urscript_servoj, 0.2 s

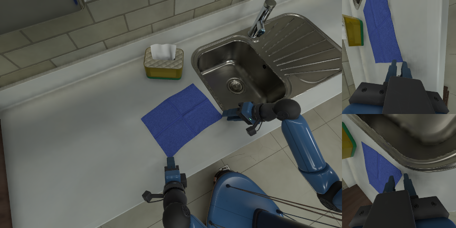R joints 40 -12 127 21 -83 57, 417 -394 38, 61 -4 -79, -79 6 -61, 26. L joints -24 23 81 31 -70 -135, 593 -126 39, 28 -65 -71, -28 65 -71, 16. Torso joints 715. Camera 576 -65 698, 11 -36 -93, -95 -31 1
servoj([0.6989, -0.2163, 2.2198, 0.3702, -1.4567, 1.0023]) # right
rq_move(183) # right
servoj([-0.4116, 0.3936, 1.4154, 0.5366, -1.2265, -2.3524]) # left
rq_move(212) # left
set_torso([0.715])

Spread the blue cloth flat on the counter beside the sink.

servoj([0.7008, -0.1382, 2.3206, 0.3082, -1.7346, 1.0595]) # right
rq_move(118) # right
servoj([-0.3834, 0.3728, 1.5533, 0.5332, -1.3422, -2.3138]) # left
rq_move(119) # left
